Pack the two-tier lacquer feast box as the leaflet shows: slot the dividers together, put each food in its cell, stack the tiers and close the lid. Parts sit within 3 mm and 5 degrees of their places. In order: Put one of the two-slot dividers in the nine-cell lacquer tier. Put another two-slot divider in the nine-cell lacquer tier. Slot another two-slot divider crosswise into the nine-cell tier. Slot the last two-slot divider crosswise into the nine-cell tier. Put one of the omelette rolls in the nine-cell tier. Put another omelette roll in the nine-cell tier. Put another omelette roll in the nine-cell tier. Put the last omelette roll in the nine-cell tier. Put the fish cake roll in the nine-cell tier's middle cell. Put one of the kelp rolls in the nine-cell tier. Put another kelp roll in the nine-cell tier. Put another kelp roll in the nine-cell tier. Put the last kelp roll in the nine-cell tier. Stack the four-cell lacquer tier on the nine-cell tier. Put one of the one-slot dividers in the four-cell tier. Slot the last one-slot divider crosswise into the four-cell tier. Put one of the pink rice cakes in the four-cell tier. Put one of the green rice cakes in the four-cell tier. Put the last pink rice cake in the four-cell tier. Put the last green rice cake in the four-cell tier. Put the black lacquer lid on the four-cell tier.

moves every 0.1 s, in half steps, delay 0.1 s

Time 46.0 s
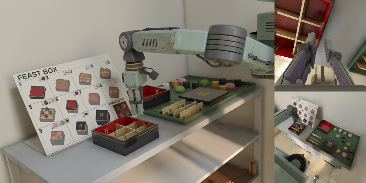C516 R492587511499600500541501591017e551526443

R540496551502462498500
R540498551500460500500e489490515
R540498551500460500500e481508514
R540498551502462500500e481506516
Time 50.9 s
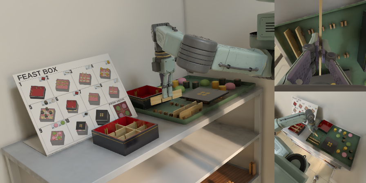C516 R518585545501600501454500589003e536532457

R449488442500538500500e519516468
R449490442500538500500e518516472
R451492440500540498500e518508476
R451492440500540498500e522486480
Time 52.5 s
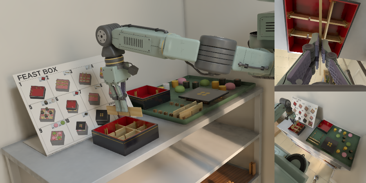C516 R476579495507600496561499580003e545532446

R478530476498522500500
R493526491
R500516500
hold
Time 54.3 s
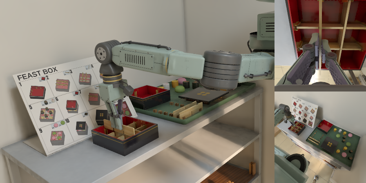C516 R473592490500600501570500571003e548541441

R500536500
R500534500
R502528500
R500518500
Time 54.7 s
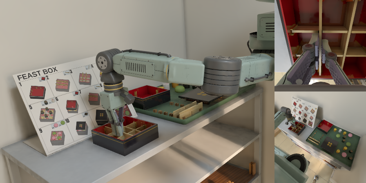C516 R473599491500600501570499571003e548545440

hold
hold
R500500500500500500510
R500500500500500500508
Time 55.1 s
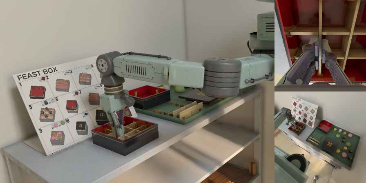C516 R473600491500600501570499571003e548546440

hold
hold
R500498500
R500488500
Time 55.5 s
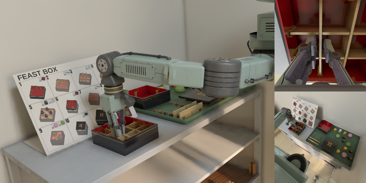C516 R473600491500600501570499571014e548546440

R500474500
R500460500e500474504
R502452504500500500532
R512446527
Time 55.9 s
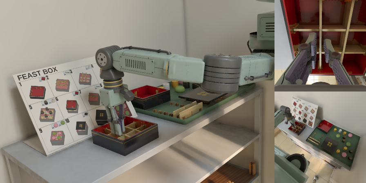C516 R473594491500600501570499571014e548543441

R525446554
R535458581e486470521
R542474593498500500500e482472526
R544488599e476486528
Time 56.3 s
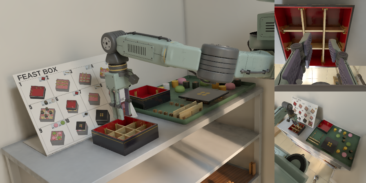C516 R478584503500600500570500571038e546537443

R544494601e473490532
R545500603e471488537
R547500603e467488543
R545500603e466490547
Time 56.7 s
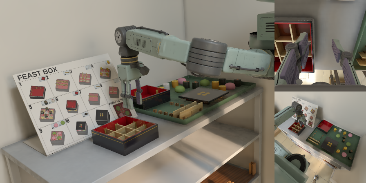C516 R487583524500600500570501572046e541534450

R545500603e464490553
R545500605e463490559
R540500601e465490563
R541500605e464488573
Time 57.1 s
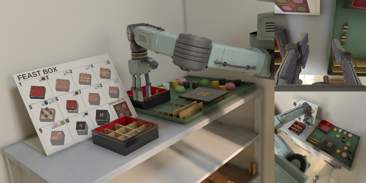C516 R497583546500600500570501572046e533531461

R540500601e468490573
R541500605e469490581
R537500603e473492583
R535500605e475494590
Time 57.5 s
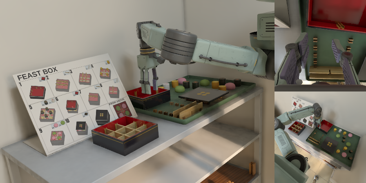C516 R505583567500600500570500572046e526529477

R535500605e480496594
R533500606e484496598
R531500606e490498599
R527500606e496500601
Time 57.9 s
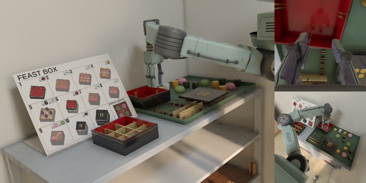C516 R512583590500600499570500572046e521528498

R523502608e501504604
R519502609e507506606
R514510601500500502500e510514601
R508526578e510518575
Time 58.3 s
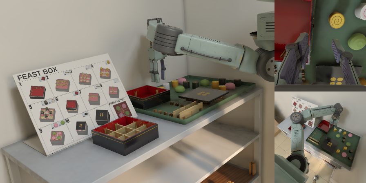C516 R517584612500600499570500572046e521528520

R504542554e506520550
R500542524
R499532508
R498516498
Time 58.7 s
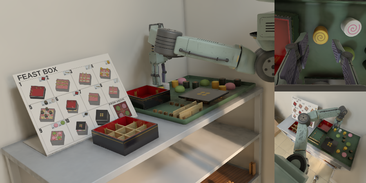C516 R518591622499600499570501572046e523532532

R500506498
hold
hold
R502510500
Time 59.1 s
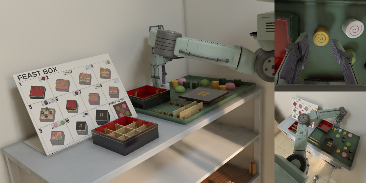C516 R518593622499600499570501572046e522533532

R506520498502500498500
R504526498
R502520498
R500512500
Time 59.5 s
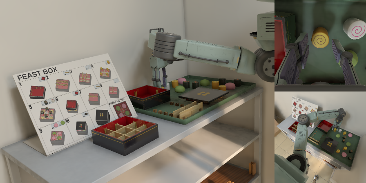C516 R518596621500600500570500572046e522535531

hold
hold
R500498500500500500486
hold
hold
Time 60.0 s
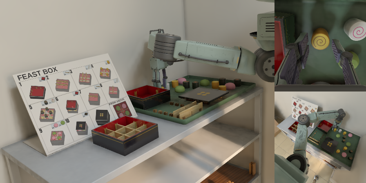C516 R518597621500600500570500572046e521536531

hold
hold
hold
hold
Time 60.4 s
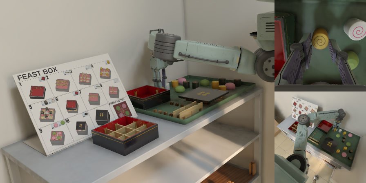C516 R518597621500600500570500572033e521536531

hold
hold
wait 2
R502488502
R502476502
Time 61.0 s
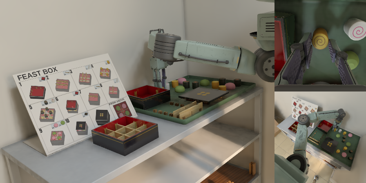C516 R518597621500600500570500572033e521536531

R502478500
hold
hold
hold
R500478498500502500500
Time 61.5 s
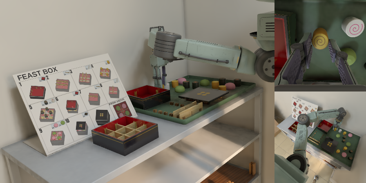C516 R518594621500600500570500572033e522535531

R499456492502504500500e503476494
R496438474502506498500e502468474
R496436452502508498500e498468452
R492444426502510498500e494474424
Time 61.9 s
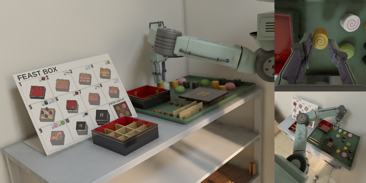C516 R518586619501600501572499570033e522531528

R492464406502510496500e492484406
R489482395502510496500e493496394
R489492389502510496500e499502390
R489498389502510496500e503508391
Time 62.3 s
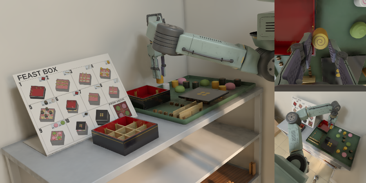C516 R517578601502600503576496564033e521527510

R487500389502510496500e509512391
R485502391500510496500e516514396
R483502389500510496500e522518398
R483500391502512496500e526520402
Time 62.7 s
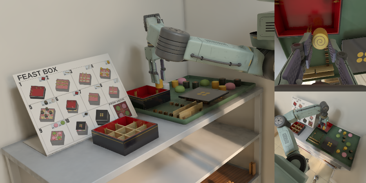C516 R514577578504600504581494559033e523529487

R481500389502512496500e532522403
R479500389500510496500e535522413
R477502392500510496500e539522416
R477500394500510496500e540522424
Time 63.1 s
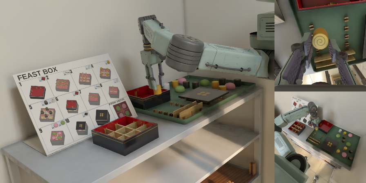C516 R510577555507600506585491552033e530534466

R475502390502510496500e550502428
R471500392502510496500e557490431
R469500394500510496500e550496444
R469500394500510496500e548488454
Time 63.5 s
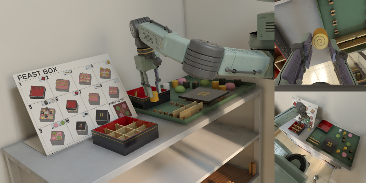C516 R505578532510599507588488545033e540535450

R467500396500510496500e549484458
R465500396500510496500e541494464
R466504400500510496500e536490473
R469510410500508498500e532484479
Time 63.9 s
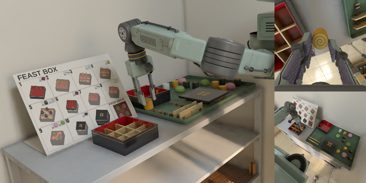C516 R498577510514599506591485539033e550534441

R474514426500508500500e523494484
R480522449500506500500e511508489
R487528469500504498500e503512494
R495520486e500506498
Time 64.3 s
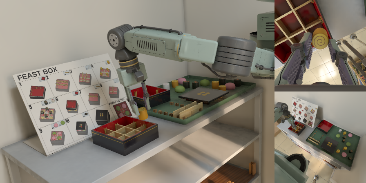C516 R493581495516599506593483533033e555533437

Re500504498
hold
hold
R502514502
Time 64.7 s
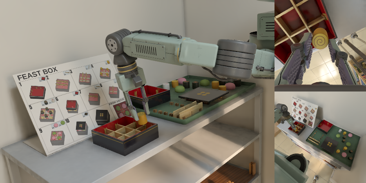C516 R492583493516598506593483533033e555534437

R506530503
R508542503
R508544503
R506538501e502514496
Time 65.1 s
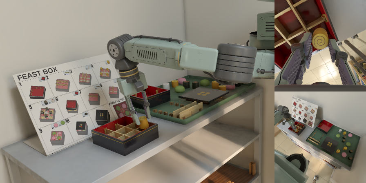C516 R493588493516598506593483533033e555537436

R504526502500500500503
R502514500
hold
hold
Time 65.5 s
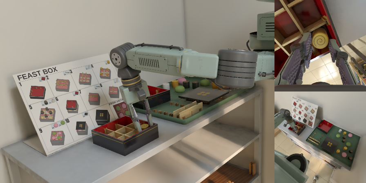C516 R494594494516598506593483533036e556540435

hold
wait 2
R500480500
R502462504500502500510
R520456524500510502500
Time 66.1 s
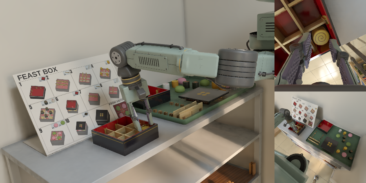C516 R494592494516599506593483533036e556539435

R542462547498520502500e500476506
R560472565498526504500e499474508
R569482577500528504500e493478513
R573492582500530502500e485486515
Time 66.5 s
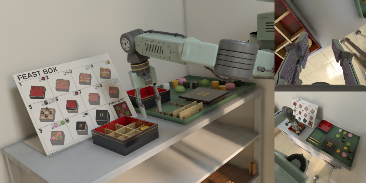C516 R503585504514599503597486519046e556535436

R577496586500532502500e478492520
R577498586500532502500e472492524
R577500586502532502500e466492531
R573500584502530502500e461490537
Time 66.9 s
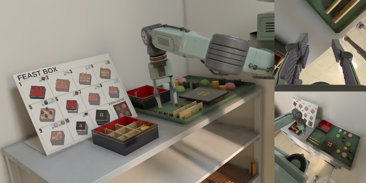C516 R519584522512599499599488496046e552532440

R575500586502530502500e456488548
R577500588502530504500e453484558
R575500586502532504500e451484564
R575498584502532502500e448484575
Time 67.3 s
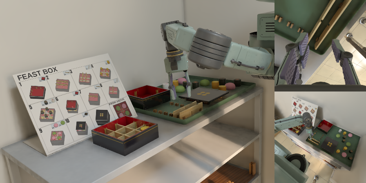C516 R535584539509600497596491475046e543529450

R575500586502532502500e447482587
R573500584502530502500e452480594
R577500586502530502500e447498607
R577500586504530502500e447514617
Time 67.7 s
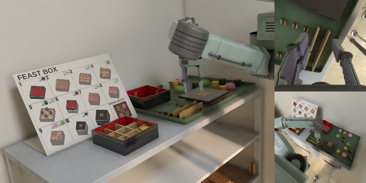C516 R551584557506600496588493453046e532524468

R575500586504530502500e456510622
R575500588504532502500e472492627
R575500588504532502500e479506634
R575502584504530502500e483524636
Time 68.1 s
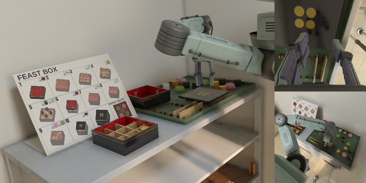C516 R566584575503600497576496435046e523524494

R575502586504530502500
R575508584504530502500
R569512579504530502500e521498613
R558522565504526502500e522502591
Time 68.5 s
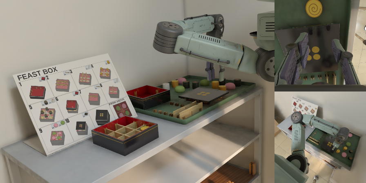C516 R582585593501600498560498420046e522527522

R542530551504522502500e518508569
R522532526
R507528509
R500518500
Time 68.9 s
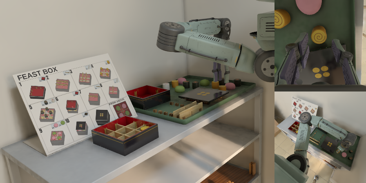C516 R590591602500600499549500413046e526528538

R498506498502500500500
hold
hold
R500500500
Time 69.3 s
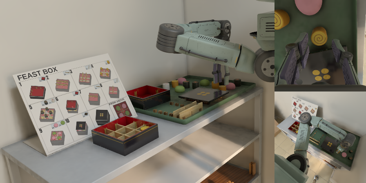C516 R589592601500600500549500413046e525529537

hold
R498506500
R496518502
R494524502
R498524500
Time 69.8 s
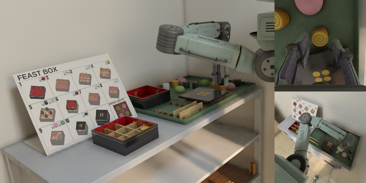C516 R589595602500600500549500413046e525530537

R498516500
R500508500
hold
R500500500500500500486
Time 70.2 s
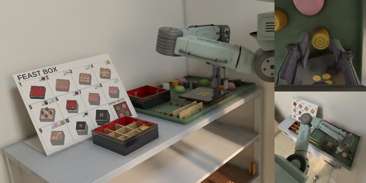C516 R589598602500600500549500413046e525532538

hold
hold
hold
hold
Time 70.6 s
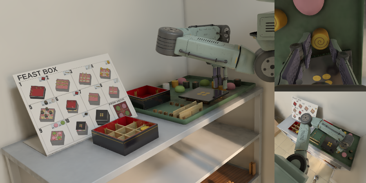C516 R589598602500600500549500413035e525532538

hold
hold
hold
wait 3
R500486500
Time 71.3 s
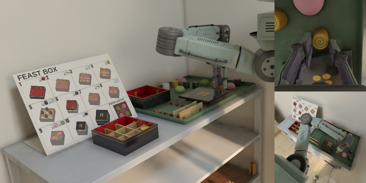C516 R589597602500600500549500413032e525532538

R500474500e504486498
R500478500e504486498
R500490500e502492498
Re500500500
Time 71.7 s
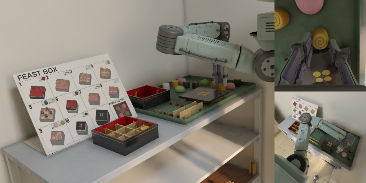C516 R589594602500600500549500413032e525530537

hold
R500496500
R498478496498502498500
R491456491
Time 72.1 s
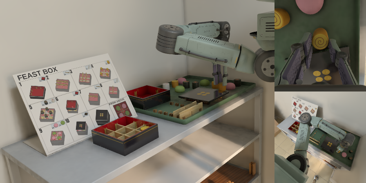C516 R589593602500600500549500413032e525530537

R474442474498502500500e495476458
R458440455498502500500e489478435
R441452437496502498500e481494411
R427464424496504498500e477508394
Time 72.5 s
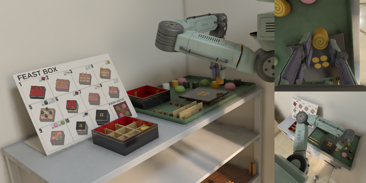C516 R584583597500600499548499412032e524527529

R421480416496504498500e480520385
R421490414496504498500e486528383
R421496416496504498500e495534386
R419500416496504498500e510514379
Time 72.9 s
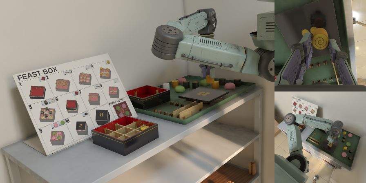C516 R568578580502600497546497411032e520530506

R419502414494504499500e522498378
R419500412e536486379
R419500414496502500500e543488386
R419500414496504500500e549486394
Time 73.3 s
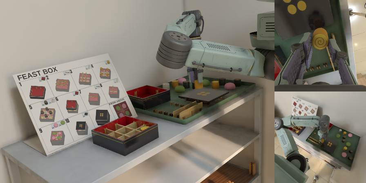C516 R552577562503600495543494410032e524532480

R421500416496504498500e551488410
R421500416496504498500e550496420
R421500416496504500500e554484429
R419500416496502500500e549490440
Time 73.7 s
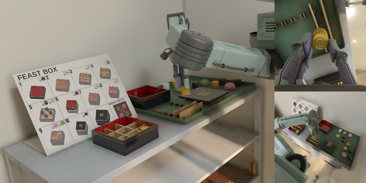C516 R535577544504600493541491409032e535530460

R419500414496502500500e542500448
R421500416496504500500e543488458
R421500416496504500500e539484467
R419498414494504500500e528498474
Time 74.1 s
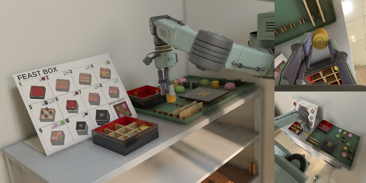C516 R518578527505599490539489408032e545529448

R417500415e518512478
R417502415496504500500e515506485
R421502416496504500500e517482493
R421500416496504500500e512482497
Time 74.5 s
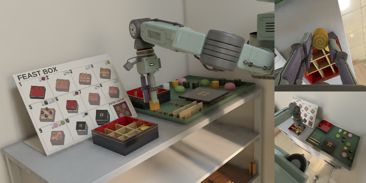C516 R501577509506599488536487408032e550529443

R419502416496502500500e500494502
R419508418496502500500e490508505
R426512428496504500500e487512507
R439516441496504500500e487514507
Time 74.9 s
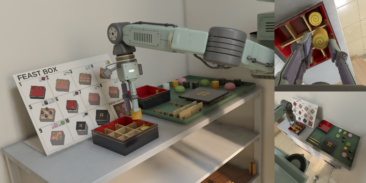C516 R485578491507599485534484407032e550528443

R456522457
R472524474
R487518491498502502500
R494506499
